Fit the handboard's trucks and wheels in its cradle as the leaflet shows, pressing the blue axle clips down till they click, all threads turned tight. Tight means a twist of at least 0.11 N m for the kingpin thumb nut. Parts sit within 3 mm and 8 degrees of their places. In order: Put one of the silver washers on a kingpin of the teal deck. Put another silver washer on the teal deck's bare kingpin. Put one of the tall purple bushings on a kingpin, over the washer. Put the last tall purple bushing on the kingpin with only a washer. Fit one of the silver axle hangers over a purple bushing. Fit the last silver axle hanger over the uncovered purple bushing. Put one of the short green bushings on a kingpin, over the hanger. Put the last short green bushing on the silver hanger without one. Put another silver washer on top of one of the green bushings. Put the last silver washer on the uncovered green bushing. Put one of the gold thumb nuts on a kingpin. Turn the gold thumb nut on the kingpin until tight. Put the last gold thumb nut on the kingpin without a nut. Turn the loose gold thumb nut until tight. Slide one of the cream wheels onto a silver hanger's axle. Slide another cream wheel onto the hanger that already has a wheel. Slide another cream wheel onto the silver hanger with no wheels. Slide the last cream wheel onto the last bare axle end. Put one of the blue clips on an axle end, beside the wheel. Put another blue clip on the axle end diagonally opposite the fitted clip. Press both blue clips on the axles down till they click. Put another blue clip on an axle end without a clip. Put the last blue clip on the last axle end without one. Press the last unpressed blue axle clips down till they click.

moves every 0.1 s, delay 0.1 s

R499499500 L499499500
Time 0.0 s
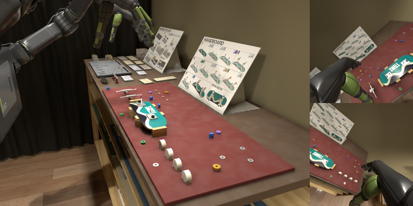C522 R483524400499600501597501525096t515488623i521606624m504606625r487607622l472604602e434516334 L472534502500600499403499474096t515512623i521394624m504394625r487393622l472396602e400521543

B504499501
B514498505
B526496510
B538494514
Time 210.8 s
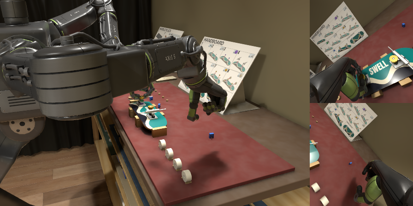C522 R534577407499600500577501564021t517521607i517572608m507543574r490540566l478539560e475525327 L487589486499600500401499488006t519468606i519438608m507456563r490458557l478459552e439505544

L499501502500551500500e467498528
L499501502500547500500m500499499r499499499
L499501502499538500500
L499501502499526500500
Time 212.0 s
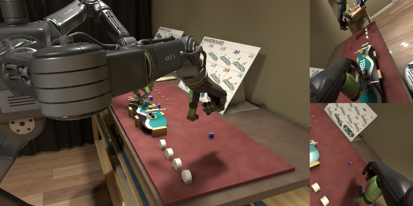C522 R534577407499600500577501564021t517521607i517572608m507543574r490540566l478539560e475525327 L487589486501600500440500580006t518468606i519438608m507455562r490457556l478459551e427506554

L500501501500532501500e504561517
L500500501500538501500e511557506
L500501501499546501500
L500501500499553501500
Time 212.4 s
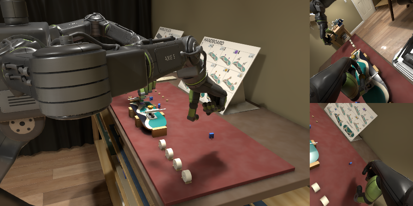C522 R534577407499600500577501564021t517521607i517572608m507543574r490540566l478539560e475525327 L487589486501600500503500600006t519468606i519438608m507455562r490457556l478459551e432528557

L500501500500556501500
L500500500499553501500e538509466
L499500500499542501500
L499500500500529501500t499497499i500506498
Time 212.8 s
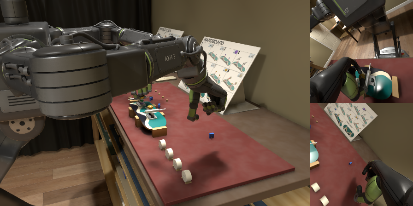C522 R534577407499600500577501564021t517521607i517572608m507543574r490540566l478539560e475525327 L487589485500600499563501578006t519468606i519438608m507455562r490457556l478459551e446533545

L499500500500514500500t500499500i500501500
L500500501500500500500t500502500i500499500
L500500501500486501500t500504501i500496500
L499499501500474501500t500503500e486498515
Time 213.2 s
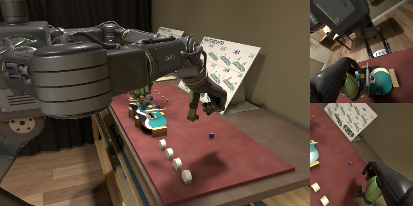C522 R534577407499600500577501564021t517521607i517572608m507543574r490540566l478539560e475525327 L488590485500600499562501579010t519470606i519435608m507455562r490457556l478459551e447534544

L499499501500460500500i500498500
L498498502500448500500m500501502r500501502l500500502e467491530
L498498502500444500500t499501500i499500499m500502507l500501503
L498498501499446500500m500502507r500502506e469480521
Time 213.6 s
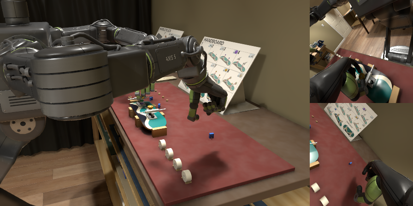C522 R534577407499600500577501564021t517521607i517572608m507543574r490540566l478539560e475525327 L488590486500600501502499600011t519471606i518434608m507456565r490458558l478459553e434530556

L498498500499455500500m500501507r500500504l501502505
L499498500500463499500m499500505r500500503l501500503e485473505
L499499500500466499500r500500502l500500503
L499498501499468500500m500499502r500500502l500500502
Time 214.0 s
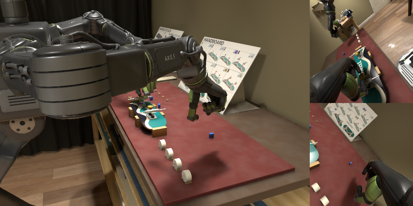C522 R534577407499600500577501564021t517521607i517572608m507543574r490540566l478539560e475525327 L488590486500600500445500584011t518472606i518434607m506457573r490459562l478460557e426519559

L498499500499470500500r500500502e497486498
L497499500500472500500m500500501r500500502l501500501e499503501
L498499500500472500500l501500501e500517505
L499499501500466500500e506523502
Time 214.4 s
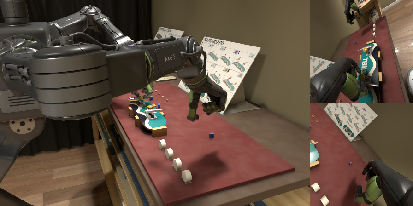C522 R534577407499600500577501564021t517521607i517572608m507543574r490540566l478539560e475525327 L487589486499600500416500554011t518472606i518434608m506457574r490459565l479461559e425518559

L499499501500459499500r500501501
L499499500500453499500
L499499500500448500500e537501473
L499499499500444500500
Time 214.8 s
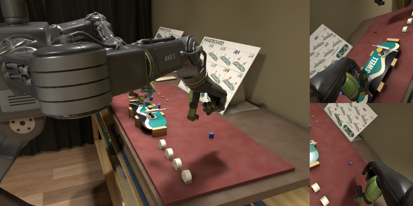C522 R534577407499600500577501564021t517521607i517572608m507543574r490540566l478539560e475525327 L487590486499600499402499478011t518472606i518434608m506457574r490460566l479461559e435523554

L499498499501443500500
L498499500501444501500e541500454
L497500500501443502500e535480450
L498500500501443501500e527465448
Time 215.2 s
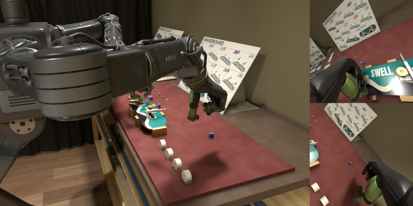C522 R534577407499600500577501564021t517521607i517572608m507543574r490540566l478539560e475525327 L486590486499600498450498414011t518472606i518434608m506457574r490460566l479461559e451521536

L498499500501443501500e520478456
L498498500501446501500t499495500i500505500e514487466
L498499500501458501500e509489474
L499499500500472501500i501505500
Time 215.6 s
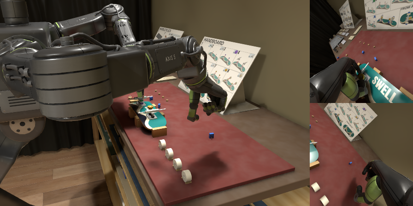C522 R534577407499600500577501564021t517521607i517572608m507543574r490540566l478539560e475525327 L486589485500600500512500401006t517468606i518437608m506457574r490460566l479461559e458513521

L498499500500486501500t500499501i500500499
Lt501501499i501503498
L498500500500500500500t501498498i501505497m500500497r500500498l500500498
L499500500t501499498i501504498r500500497
Lt500497499i500505499m500500497l500500497
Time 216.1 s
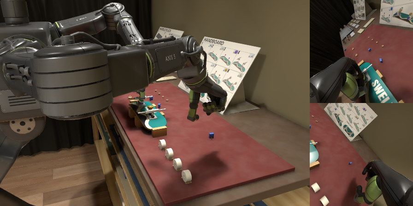C522 R534577407499600500577501564021t517521607i517572608m507543574r490540566l478539560e475525327 L486589485499600499525500403006t518469606i518437607m506457572r490460564l479461558e458513520

L499499500500501500500i500504499m500500497r500500497
L499499501500510500500i500505499m500500497r500500497l501499498
L499500501500521500500t500496498i501506498m500500497l501499498
L499500502500536500500m500500497r500499497l501499498e492488510
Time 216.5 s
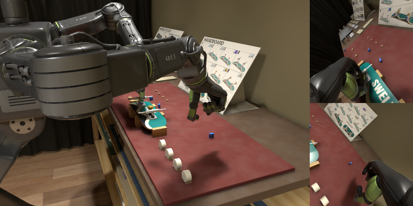C522 R534577407499600500577501564021t517521607i517572608m507543574r490540566l478539560e475525327 L486589485499600499515500401006t518468606i518438608m506457568r490460561l479460555e458512521

L499500502499549500500t500495498i501507497m500500497l500500498
L499500502500555500500m500500497r500499497l500500498
L499500502500556499500l500500498e479490529
L499500502500556500500m500499498r500499498l500499498
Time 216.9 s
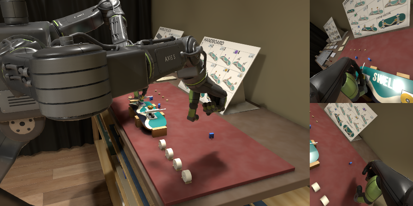C522 R534577407499600500577501564021t517521607i517572608m507543574r490540566l478539560e475525327 L486589486499600500446499416006t518468606i518438608m506457565r490459558l479459553e450507531

L499500502500556500500e468496540
L500500502499555500500
L500501502499556500500m500499499r500499499e461502539
L499500502500552499500
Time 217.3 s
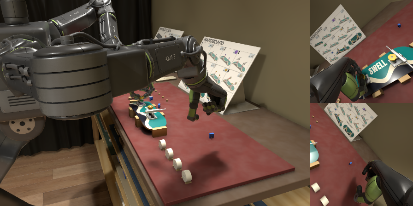C522 R534577407499600500577501564021t517521607i517572608m507543574r490540566l478539560e475525327 L487589486499600500400499494006t518468606i518438608m506455563r490458556l478459551e435506548

L499501502500547500500
L499501501499541500500e484486505
L499501501499529500500
L499501501499519500500e500480488
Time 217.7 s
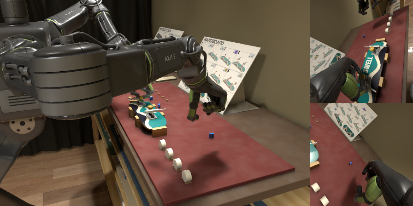C522 R534577407499600500577501564021t517521607i517572608m507543574r490540566l478539560e475525327 L487589486500600500412500548007t518468606i518438608m506455563r490458556l478459551e428501551

L499501501499515501500
L499501502500514500500
L500501502500514500500e502502501
L500501501500514500500
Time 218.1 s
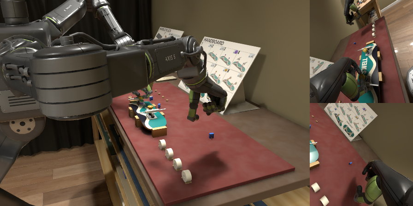C522 R534577407499600500577501564021t517521607i517572608m507543574r490540566l478539560e475525327 L487589486500600500428500569007t518468606i518438608m506455563r490458556l478459551e429495547

L500500501500515500500
L500501501500521500500e496551527
L501501501500529500500e500564524
L500500501499535501500e506563514
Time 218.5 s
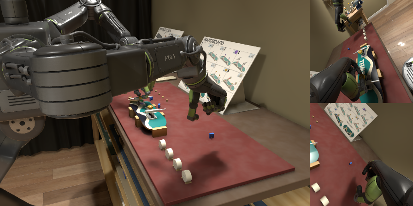C522 R534577407499600500577501564021t517521607i517572608m507543574r490540566l478539560e475525327 L487589486501600501454500589007t519468606i518438608m506455563r490458556l478459551e428515557

L500500501499541501500
L500501501499549501500
L500501500500555501500
L499500500500557501500e537514469
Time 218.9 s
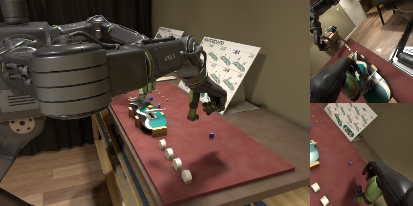C522 R534577407499600500577501564021t517521607i517572608m507543574r490540566l478539560e475525327 L487589486501600500511500599007t519468606i518438608m506455563r490458556l478459551e437530553

L499500500499550501500
L499500500499539501500t498495498r499499500e524503474
L499500501500523500500t499498499i501504499r500499500
Lt500501500i500499500r500501500
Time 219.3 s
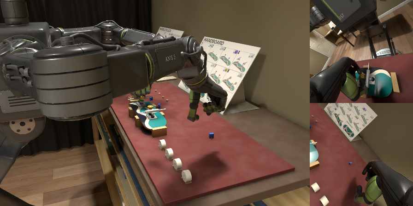C522 R534577407499600500577501564021t517521607i517572608m507543574r490540566l478539560e475526327 L487589485500600499570501572007t519468606i518438608m506455563r490457556l478459551e448532543

L500500501500494501500t501503501i500498500r500501500
L500499501500482501500t500504501i499497500
L499499502500467500500t500502500e482497520
L499498502500454500500
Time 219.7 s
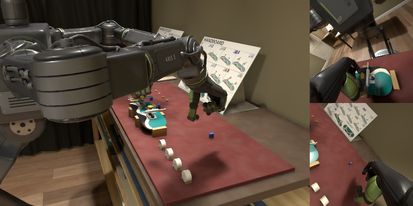C522 R534577407499600500577501564021t517521607i517572608m507543574r490540566l478539560e475525327 L488590485500600499551501586011t519471607i517435608m506455563r490458556l478459551e444532547

L498498502500446500500e464490531
L498499501500443500500
L498498500500449499500m500501502r500500501l500501501e471476518
L498498500499458499500e480471509
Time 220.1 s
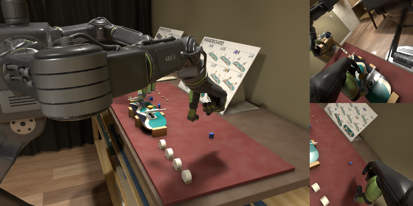C522 R534577407499600500577501564021t517521607i517572608m507543574r490540566l478539560e475525327 L487590486500600501476499597011t519471606i517435608m506455563r490458556l478459551e430525558

L499499501499464499500t499500500m500501505r500502503l500501504
L499500501499467500500m500500506r500501506e493469496
L498498500500470500500m500500506e497473494
L497498500500472500500m500500506r500501503l501502503e498488497
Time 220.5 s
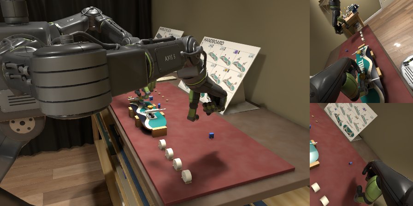C522 R534577407499600500577501564021t517521607i517572608m507543574r490540566l478539560e475525327 L488590486500600500437500577011t518471606i517435608m506456569r490460561l478460555e426513557

L498499500500473500500r500500502l501501504e499508503
L499499500500472500500r500500502l501501503e501522506
L499499500500465500500m500500501r500500502e508533503
L499499501500456499500m500500501r500500502l500500501e516531497
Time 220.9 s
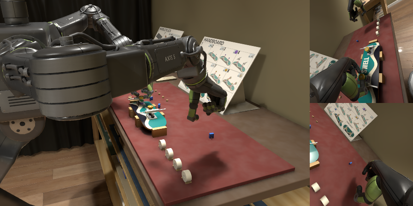C522 R534577407499600500577501564021t517521607i517572608m507543574r490540566l478539560e475525327 L487590486499600500408499539010t518471606i517434608m506456573r490460565l479461559e427520559

L499498501500450499500
L499498500500446500500
L499499499500444500500e545500462
L499500499501443500500e545497456
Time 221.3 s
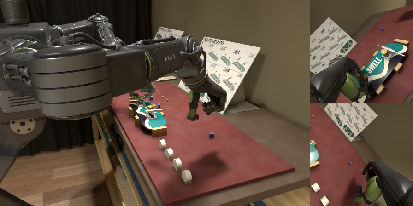C522 R534577407499600500577501564021t517521607i517572608m507543574r490540566l478539560e475525327 L486589486499600499404499473010t518471606i517434608m506456574r490460566l479461559e441525549

L498500499501443501500e540491453
L497500499501443501500e533474448
L498499500501443501500e525473453
L498498501501443501500t499499501i500502500e518480458
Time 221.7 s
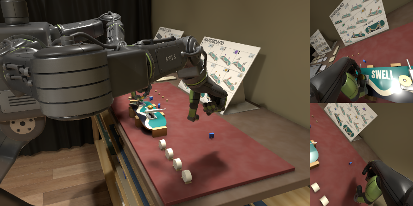C522 R534577407499600500577501564021t517521607i517572608m507543574r490540566l478539560e475525327 L486590485500600499456499410010t518471606i517434608m506456574r490460566l479461559e455518530

L498499500501450501500t500495501i501505500e512483466
L498499500501462501500t500495500i501505500e507484474
L499498500500477500500i501506500
L499499500499490500500t500501499i500502499
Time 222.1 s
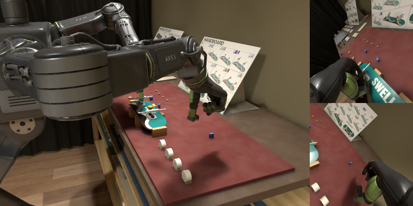C522 R534577407499600500577501564021t517521607i517572608m507543574r490540566l478539560e475525327 L486589485500600500520500402006t517468607i518437609m506456574r490460566l479461559e458512520

Lt501499498i501505497m500500499r500500499l500500499
Lt501496497i501507495m500500497r500500497l501500497
Lt501494497i501507496
L499499500t500493498i501508496m500500497r500500497l501499497
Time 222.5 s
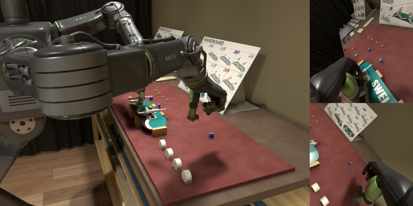C522 R534577407499600500577501564021t517521607i517572608m507543574r490540566l478539560e475525327 L486590485500600499524499403006t518468606i518438608m506456572r490460563l479461557e458512520

Lm500500497r500500497l501499497
L499499501500503500500t500492497i502510495m500500497
L498499501500513500500t501489495i503513493m500500497r500500497l500500498
L498499502500526500500m500500497l500500498e495491504
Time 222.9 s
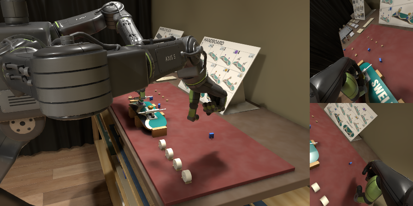C522 R534577407499600500577501564021t517521607i517572608m507543574r490540566l478539560e475525327 L486589485499600499520499402006t518468606i518438609m506456568r490460561l479460554e458512520

L499500502500541500500m500500497r500499497l500500498
L499500502500552500500t500488495m500500497l500499498
L499500502500556500500e482488526
L500500502500557500500m500499498r499499499
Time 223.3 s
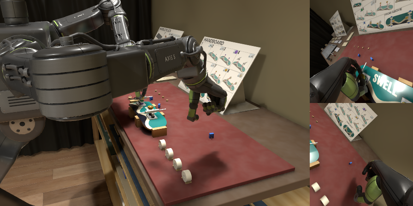C522 R534577407499600500577501564021t517521607i517572608m507543574r490540566l478539560e475525327 L486589485499600499458499409006t519468606i520438609m506456565r490459557l479460552e452507528

L500500502500557500500e471493538
L500500502500557499500r500499499l500499499
L499500502500557499500e462501542
L500500502500556500500
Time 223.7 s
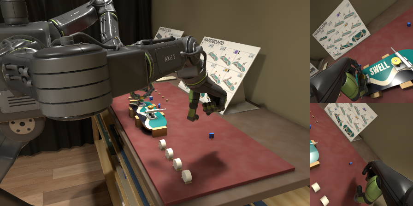C522 R534577407499600500577501564021t517521607i517572608m507543574r490540566l478539560e475525327 L487589486499600500404499472006t519468606i520438609m506455563r490458556l478459551e438505545

L500500502500550500500t499489495i501513492r499498499e469497524
L499501501499545500500
L499501501499538500500e489482498
L499501501499528500500
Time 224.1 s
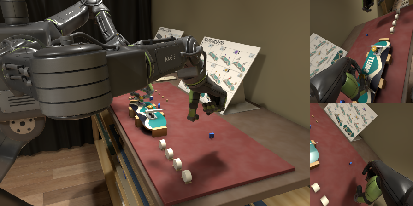C522 R534577407499600500577501564021t517521607i517572608m507543574r490540566l478539560e475525327 L487589486500600500410499543006t519468606i518438609m506455563r490457556l478458551e428501550

L499501502499520500500e502481487
L499501502499516500500e502494495
L500500502500516500500e499514509
L500500501500516500500
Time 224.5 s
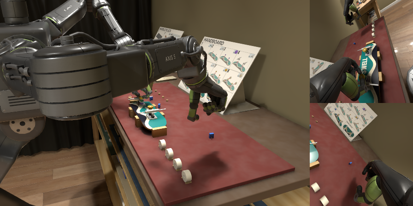C522 R534577407499600500577501564021t517521607i517572608m507543574r490540566l478539560e475525327 L487589486500600500427500568006t520468606i518438609m506455563r489457556l478458551e428498549

L500500501499516500500e497541523
L500500501499522500500e498552524
L500500500500531500500e503562518
L500500500500538500500e508562509
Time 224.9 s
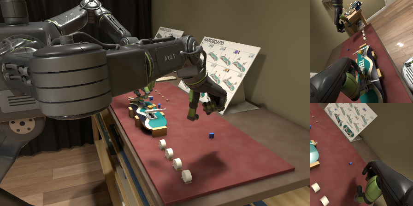C522 R534577407499600500577501564021t517521607i517572608m507543574r490540566l478539560e475525327 L487589486500600500450500587006t520468606i518438609m506455563r489457556l478458551e427518558

L500500501499537500500
L500500501499533500500
L500500500499523500500
hold
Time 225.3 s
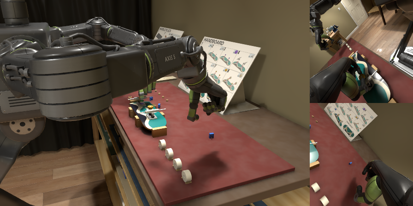C522 R534577407499600500577501564021t517521607i517572608m507543574r490540566l478539560e475525327 L487589486501600499498501600006t521468606i518438609m506455563r489457556l478458551e433531556

L499500501t496489495
hold
Lt497490496
Lt498495498i501507497
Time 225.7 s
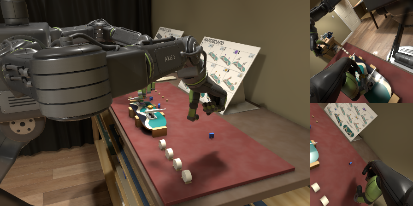C522 R534577407499600500577501564021t517521607i517572608m507543574r490540566l478539560e475525327 L487589486501600499502501600006t521468606i518438609m506455563r489457556l478458551e433531556

L499500501500499500500t501500500i500499500
L499500501500494500500t501503500i500498500
L499500501500487501500t500505501i499496500
L499499501500476500500t500503500
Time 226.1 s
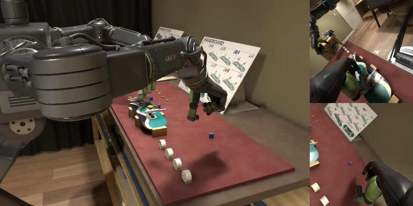C522 R534577407499600500577501564021t517521607i517572608m507543574r490540566l478539560e475525327 L488590486500600499488500599011t521471607i517435609m506455563r489457556l478458551e432531557

L498498501500465500500i500498500
L498498501500462500500t498500499m500501505r500502504l500501504e484475507
L498498501500465500500t497500500i500500499m500502507r500501503l500501503
L498498500500467499500m500501507r500502507l501502505
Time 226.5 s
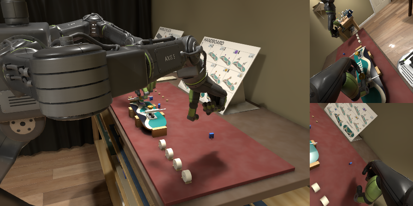C522 R534577407499600500577501564021t517521607i517572608m507543574r490540566l478539560e475525327 L487589486500600500440500580011t519471606i517434608m506457569r490458559l478459554e425522560

L499499500499472500500t498500500m500500506r500501504l500500503
L499499500499477500500t499495500i501505500m500499505r500501506l501501505
L499499500500486500500
L499499500i501505500l501501503
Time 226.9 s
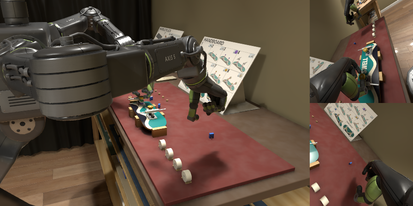C522 R534577407499600500577501564021t517521607i517572608m507543574r490540566l478539560e475525327 L487589486500600499420500561006t518468607i518437608m506456574r490459565l479461559e425517559

Lt500501500i500501500
Lt500498498i500504498m500500499r500500499l500500499
Lt500494496i501507496m500500497r500500497l500500497
Lt500496498i501505497
L498499501500507500500t500494498i501507497m500500497r500500497l501499497
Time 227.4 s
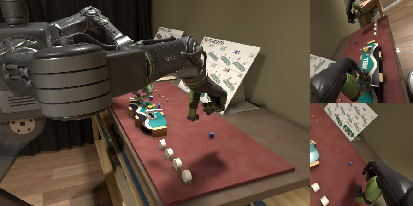C522 R534577407499600500577501564021t517521607i517572608m507543574r490540566l478539560e475525327 L487589486500600500420500560006t518469606i518438608m506456572r490459563l478461557e425517559

L499499501500517500500t500493497i501508496m500500497r500500497
L499500501500524500500t500492497i502509496m500500497l501499498e502510501
L499500500500528499500t499491496m500500497r500499497l500499498e503528504
L499500500500532499500e505536503
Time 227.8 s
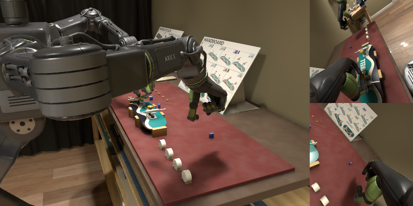C522 R534577407499600500577501564021t517521607i517572608m507543574r490540566l478539560e475525327 L487589486500600500443500582006t520469607i518438608m506456568r490459560l479460554e425522560

L499501500500537500500t498490495i502511495m500500497r500499498l500499498
L499501500500540500500
L498501500500534500500t497488494i502512494m500500497r500499498
L498501501500525500500
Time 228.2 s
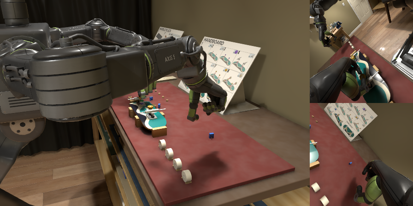C522 R534577407499600500577501564021t517521607i517572608m507543574r490540566l478539560e475526327 L487589486500600499491501600007t522469607i518438608m506456565r490458558l478459552e431532557

L499501501500514500500
Lt495488493i503513493m500499499r500499498l500500499
hold
hold
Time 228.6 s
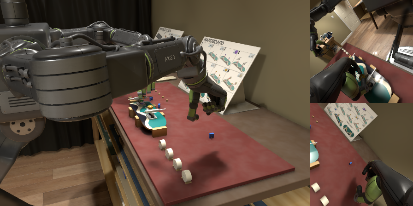C522 R534577407499600500577501564021t517521607i517572608m507543574r490540566l478539560e475526327 L487589486500600499503501600007t522469607i519438608m506455563r490457556l478459552e433534556

Ri500501500
Rt500497504i499505506
Rt501488513i498515514
Rt500477516i498526515
Rt499472511i500523509
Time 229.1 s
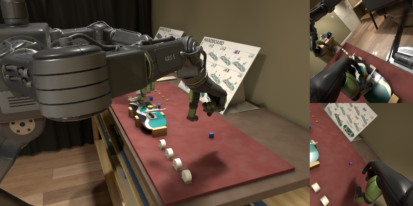C522 R534577407499600500577501564042t518509620i514590623m507543574r490540566l478539560e475526327 L487589486500600499504501600007t522469607i520439608m506455563r490457556l478459551e433534556

Rt500480503
Rt498490499i501506499
Rt498496499
hold
